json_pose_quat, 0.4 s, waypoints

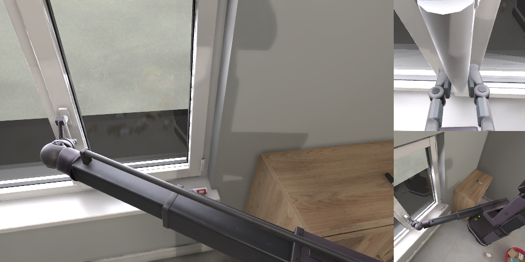R 515 1018 346, 81 33 -48, 38 -93 0, 16. Camera -124 511 960, 79 6 -61, 12 -99 5
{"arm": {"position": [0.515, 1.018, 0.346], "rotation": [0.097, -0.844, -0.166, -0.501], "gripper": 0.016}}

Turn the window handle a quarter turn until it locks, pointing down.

{"arm": {"position": [0.514, 1.021, 0.346], "rotation": [0.102, -0.841, -0.172, -0.503], "gripper": 0.052}}
